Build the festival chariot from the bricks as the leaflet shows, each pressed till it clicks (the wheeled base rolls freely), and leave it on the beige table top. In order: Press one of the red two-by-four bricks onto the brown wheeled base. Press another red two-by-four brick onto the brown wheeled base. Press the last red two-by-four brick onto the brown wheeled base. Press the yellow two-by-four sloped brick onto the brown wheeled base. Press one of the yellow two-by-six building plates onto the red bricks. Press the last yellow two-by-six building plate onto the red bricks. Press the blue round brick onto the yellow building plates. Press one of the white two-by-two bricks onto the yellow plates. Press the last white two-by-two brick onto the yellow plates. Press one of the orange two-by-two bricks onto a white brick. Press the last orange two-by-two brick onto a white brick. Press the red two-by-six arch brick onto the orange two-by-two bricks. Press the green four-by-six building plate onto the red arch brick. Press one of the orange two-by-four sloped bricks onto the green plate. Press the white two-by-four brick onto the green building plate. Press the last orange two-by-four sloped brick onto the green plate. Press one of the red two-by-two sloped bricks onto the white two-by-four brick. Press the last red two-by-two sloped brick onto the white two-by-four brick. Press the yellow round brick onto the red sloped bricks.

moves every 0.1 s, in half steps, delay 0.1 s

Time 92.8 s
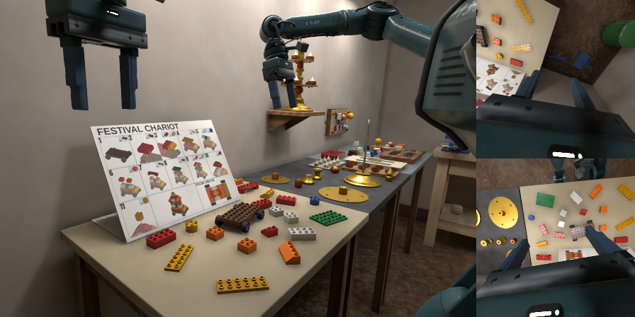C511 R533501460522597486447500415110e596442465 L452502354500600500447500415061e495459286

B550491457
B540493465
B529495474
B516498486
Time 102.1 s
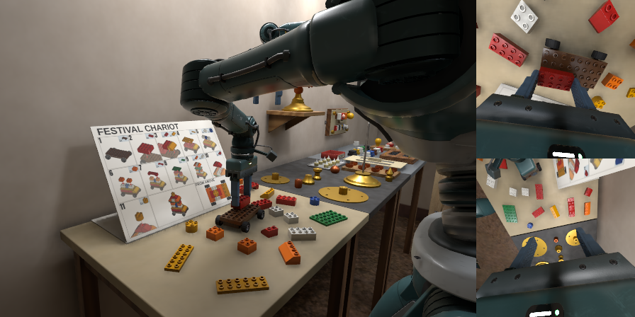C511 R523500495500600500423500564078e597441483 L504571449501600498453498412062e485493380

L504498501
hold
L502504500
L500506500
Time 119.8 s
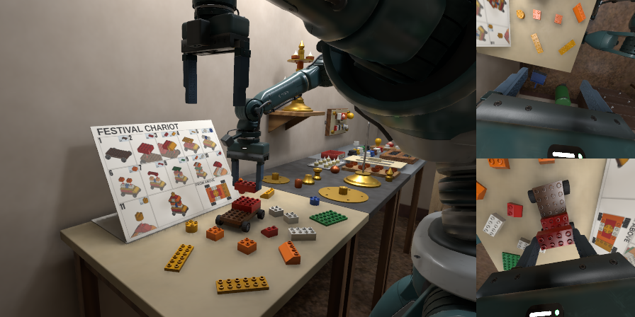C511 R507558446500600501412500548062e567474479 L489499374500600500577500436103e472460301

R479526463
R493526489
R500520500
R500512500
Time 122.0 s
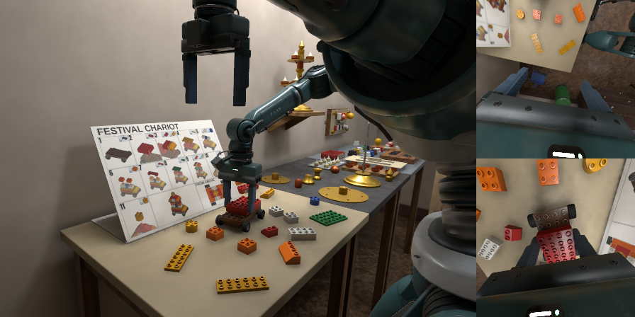C511 R501571437500600500412500548062e559483471 L489499374500600500577500436103e472460301

hold
hold
R500512500
R500520500
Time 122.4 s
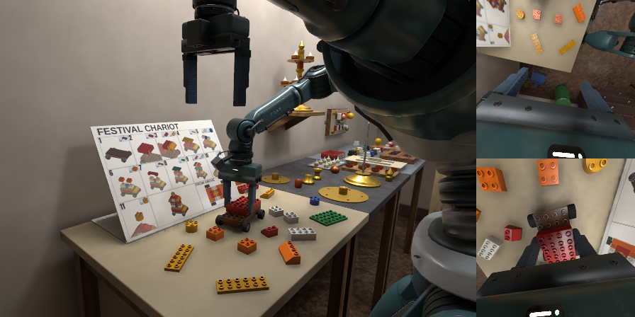C511 R501571437500600500412500548062e559483471 L489499374500600500577500436103e472460301

R502526502
R502532502
R502534502
R503534505
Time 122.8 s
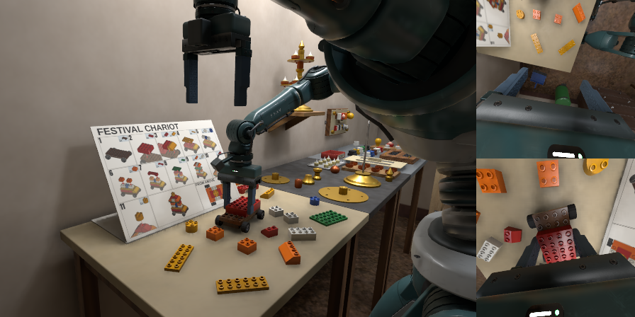C511 R501572437499600500412499548062e559484471 L489499373500600500577500436103e472460301

R503536505
hold
hold
hold
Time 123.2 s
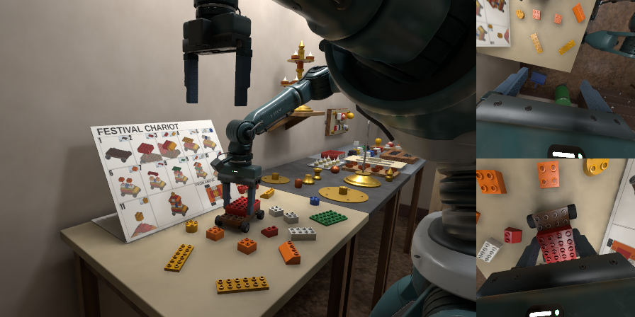C511 R501572436499600500412499548062e559484470 L489499373500600500577500436103e472460301

hold
hold
hold
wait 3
R505520507e500502500
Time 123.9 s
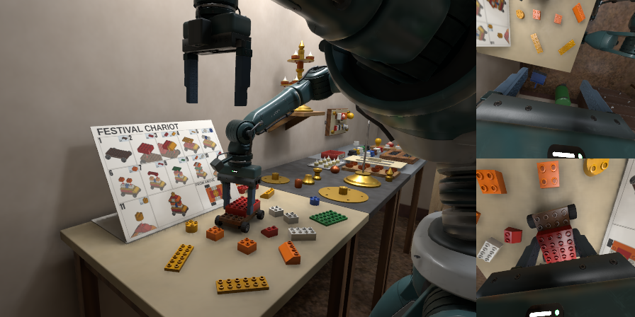C511 R501572436500600500412500548062e559485470 L489499373500600500577500436103e472460301

R503508507
R501502504
R502502502500500500513
hold
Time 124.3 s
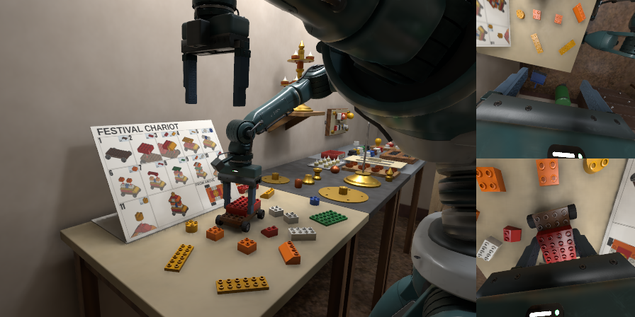C511 R501572437500600500412500548062e559483471 L489499374501600500577500436103e472460301

R500500500
hold
R500494500
R500474502
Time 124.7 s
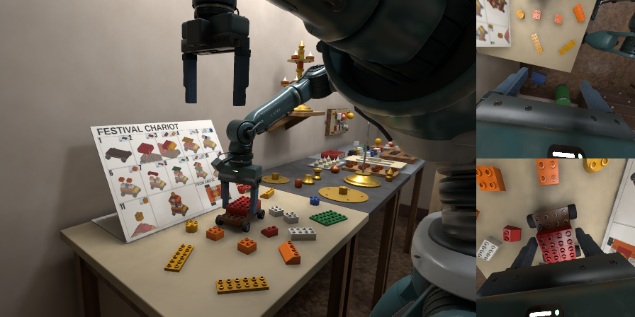C511 R501572437500600500412500548075e559483471 L489499374500600500577500436103e472460301

R505454511500504500500
R524450546500522500500
R541458581500546498503
R551476598500568498500
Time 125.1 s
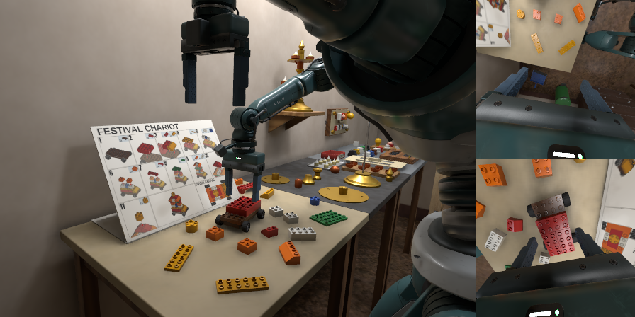C511 R504563444500600500418500558075e563478475 L489499373501600500577500436103e472460301

R553494598500584500500
R551500598500590500500e569488542
R549502598500592498500e562486533
R549500598500592498500
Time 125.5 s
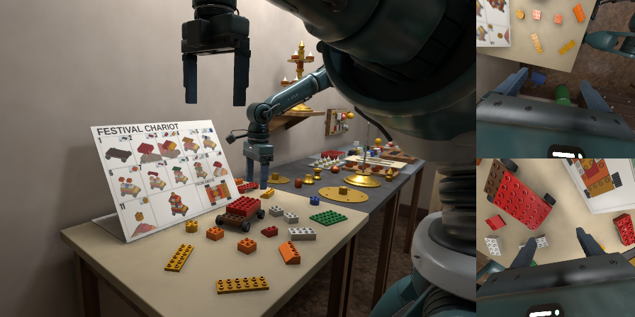C511 R516561465499600500467500595078e578474486 L489499374501600500577500436103e473460301

R551502596500590498500
R551506598500582498500
R547512594500570498500
R538526572500544500500
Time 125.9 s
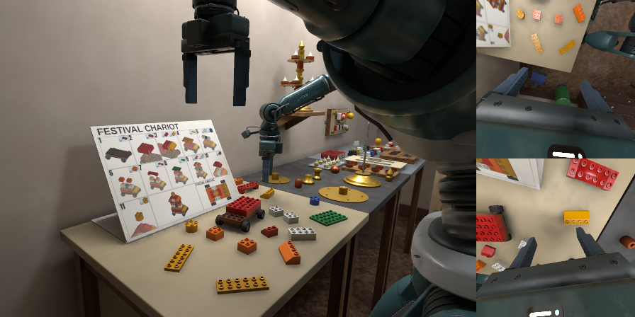C511 R527562486500600500531500595078e592473492 L489499374500600500577500436103e472460301

R524536544502518500500
R511532520
R501520506
hold
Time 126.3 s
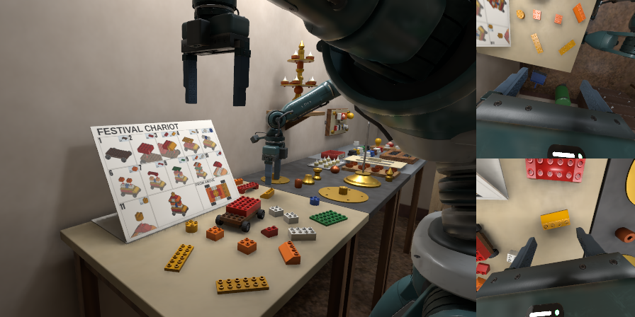C511 R531568495500600500544500590078e597476493 L489499374501600500577500436103e472460301

R500502498500500500500
R500500498
hold
R498504502
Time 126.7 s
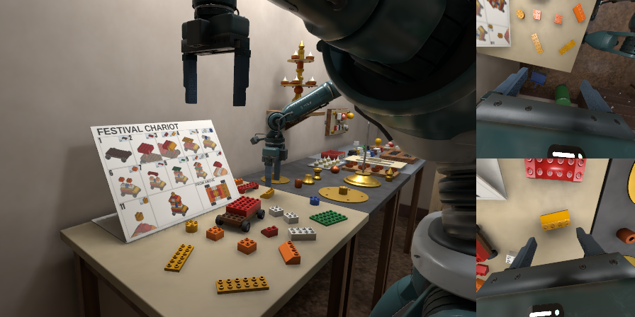C511 R531568495500600500544500590078e597477493 L489499374500600500577500436103e472459301

R489522508
R482540514500502500500
R486552510
R493550503
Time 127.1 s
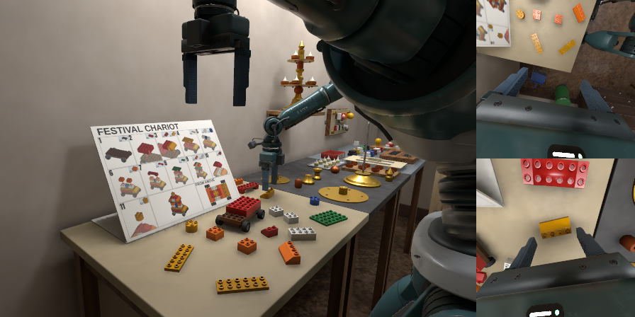C511 R529574497500600500545500589078e594480492 L489499374500600500577500436103e472459301

R500532500
hold
hold
R500500500500500500460
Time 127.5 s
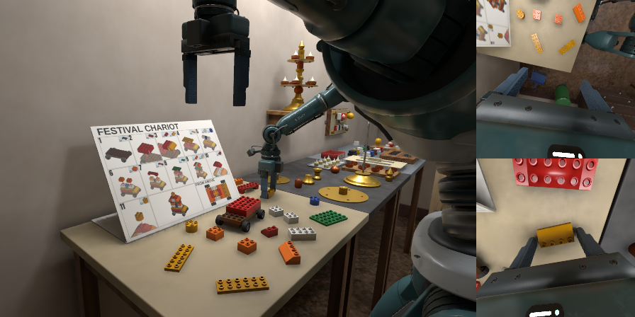C511 R529580497500600500545500589078e591485491 L489499374500600500577500436103e472459301

R500500502500500500460
R500500500500500500460
R500500500500500500460
R500500500500500500490
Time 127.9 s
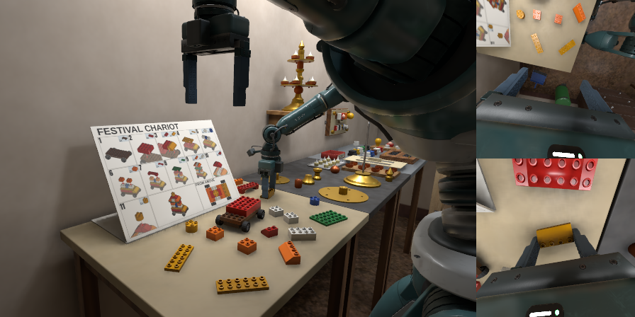C511 R529580497500600500545500589063e591485491 L489499374500600500577500436103e472459301

R500500500500500500490
R500500500500500500490
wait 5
R498474498
R495448491500498500500e505466505
R481434461500484500500e494454501
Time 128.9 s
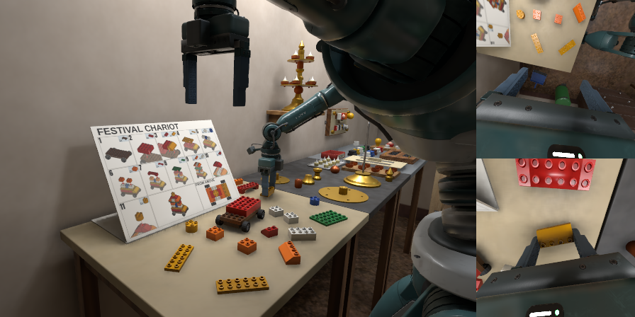C511 R528576497500600500545500589062e592484491 L489499374501600500577500436103e472460301

R466436426500466500500
R455450403500440500500
R452468394498420500500
R451476392498412500500
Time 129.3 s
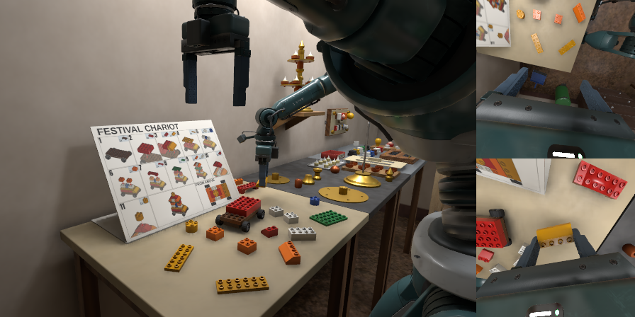C511 R521564480500600500513500599062e588475490 L489499374500600500577500436103e472460301

R449478392500410500500
R449480390500408500500
R449480390498408502500e432494456
R449480390498414502500
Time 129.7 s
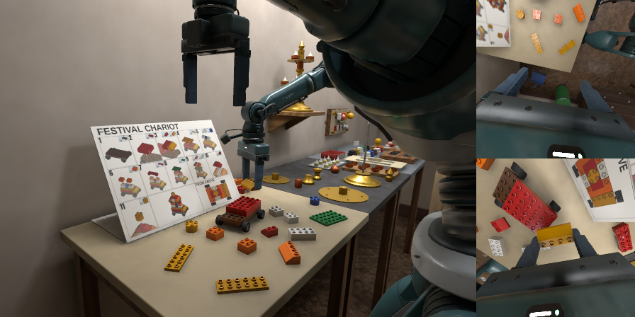C511 R509560456501600500447500585062e574474483 L489499374500600500577500436103e472460301

R451484392500422502500
R457502405500448500500
R464520424500474500500
R480528457
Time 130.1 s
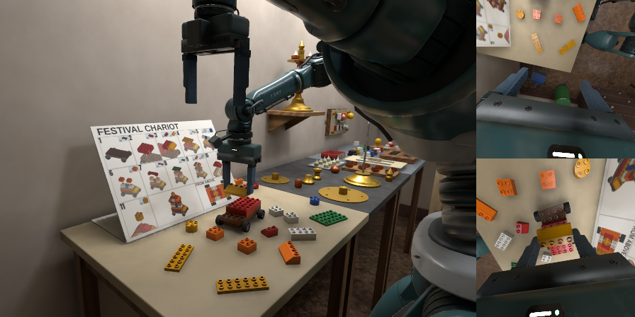C511 R499558435501600500414500550062e560475472 L489499374500600500577500436103e472460301

R494526487
R500520500
R500512500
R500506500
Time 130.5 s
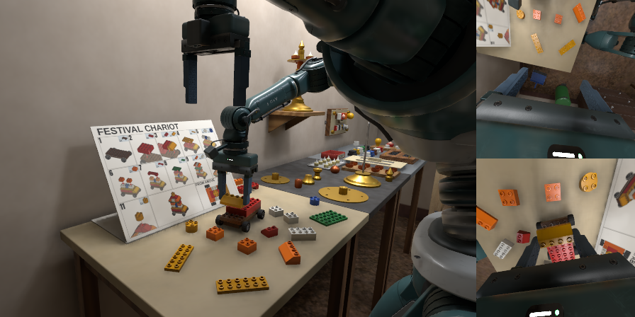C511 R498563431500600500413500549062e556479468 L489499374500600500577500436103e472460301

hold
hold
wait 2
R500504500502498498500
R500508500503498496500
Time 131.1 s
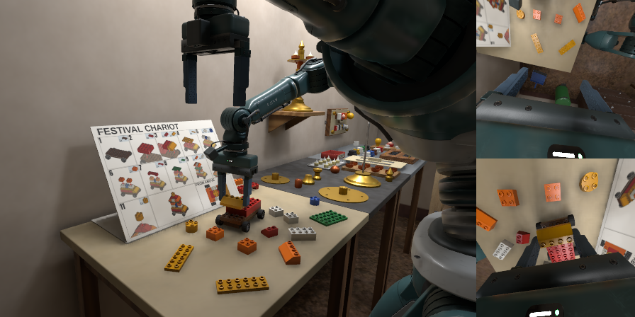C511 R498564431500600500413500549062e556479468 L489499374500600500577500436103e472460301

R500518498
R500524500
R502524502
R501518504
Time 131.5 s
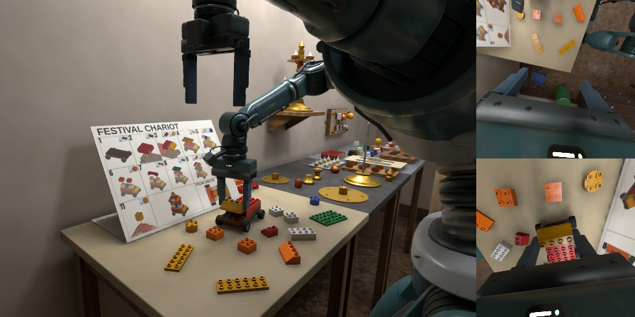C511 R498567431502600501412501548062e555482466 L489499374500600500577500436103e472460301

R502514502
R500510500
R500508500
R500506500
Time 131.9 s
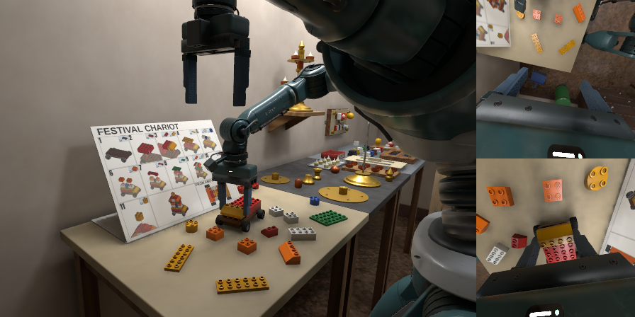C511 R498571431502600501412501548062e555484466 L489499374500600500577500436103e472460301

R500504500
R500504500
hold
hold
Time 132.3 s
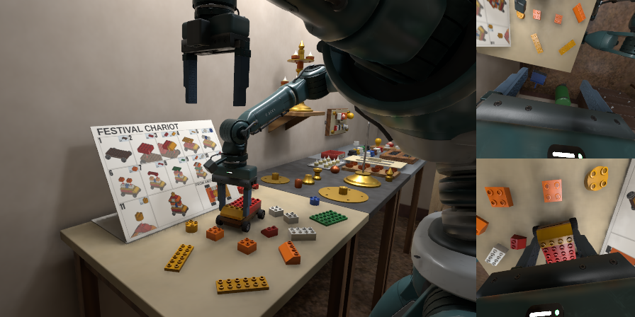C511 R498571431502600501412501548062e555484466 L489499374500600500577500436103e472460301

hold
R500506500
R500512500
R500520500
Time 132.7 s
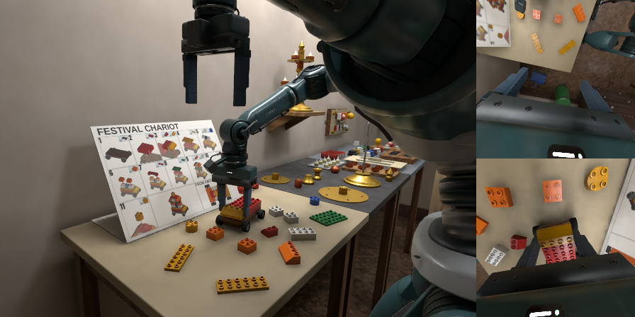C511 R498571431502600501412501548062e555484466 L489499374500600500577500436103e472460301

R502526502
R504530503
R502530502
R503534505
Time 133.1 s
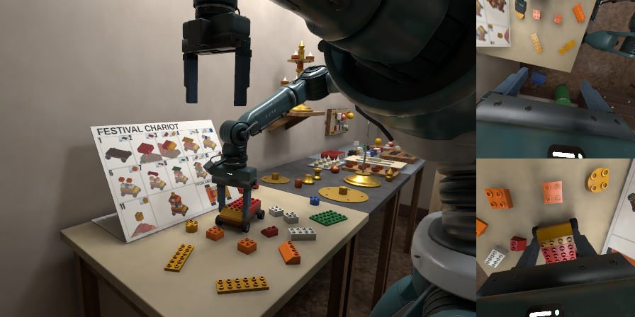C511 R498572431501600501412500548062e555485465 L489499373500600500577500436103e472460301

R503534505
hold
hold
hold
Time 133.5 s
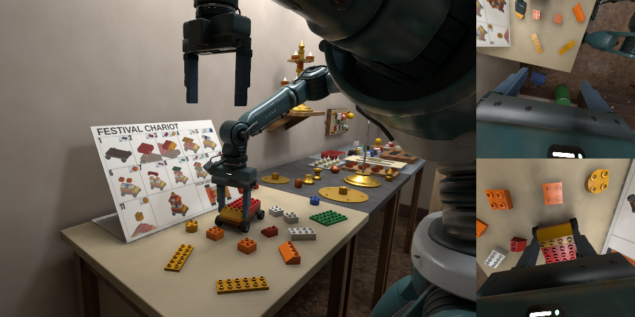C511 R498572431501600501412500548062e554485465 L489499373500600500577500436103e472460301

R505536507
hold
hold
hold
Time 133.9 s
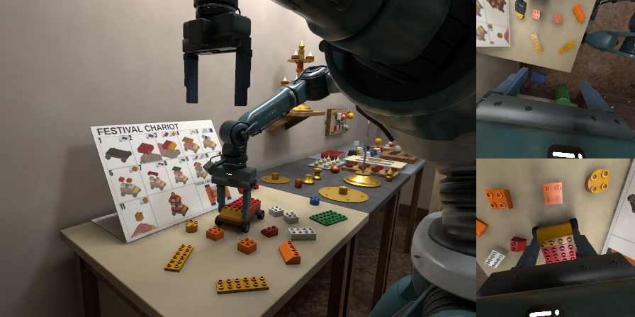C511 R498572431501600501412500548062e554485465 L489499373500600500577500436103e472460301

R503520507
R503506507
R503502505
R502500500500500498513
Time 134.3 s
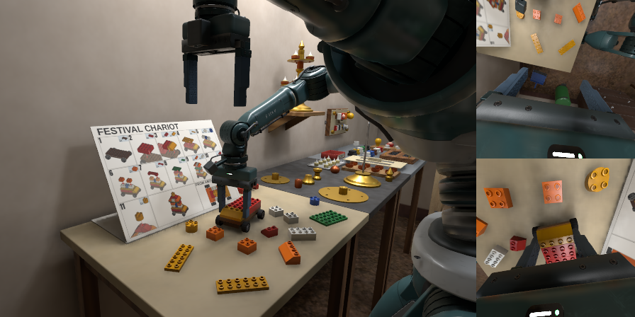C511 R498572431501600501412500548062e555485466 L489499374500600500577500436103e472460301

R500500500
hold
hold
hold
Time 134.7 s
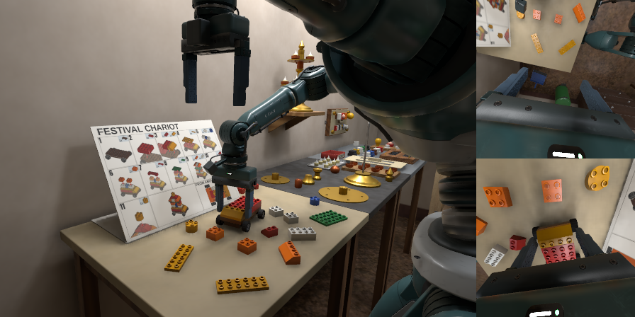C511 R498572431502600501412501548075e555485466 L489499374500600500577500436103e472460301

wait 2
R502474500 L507526497500498500500
R511450508500498500470 L515554496500492500500
R542446532500492500500e538450546 L523584493500476500500
R577460557498484502500e569450570 L527606494500458500500
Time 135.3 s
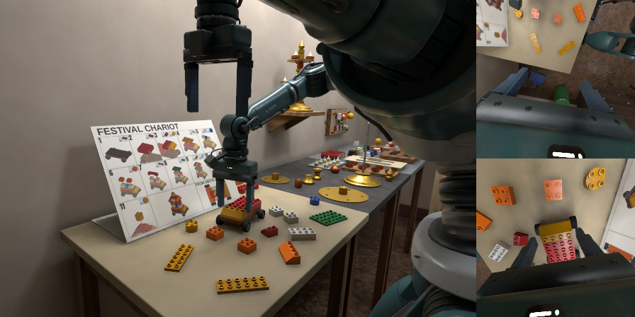C511 R498568431502600501412501548075e556481468 L490503373501600500578500437103e472462300

R595478570493470503500 L531618492500448500500
R603492573490458503500 L531622492502442500500e493536505
R606500576490454503500 L531622492502440500500e490536511
R607502574490454503500 L531622492500440498500e489544523
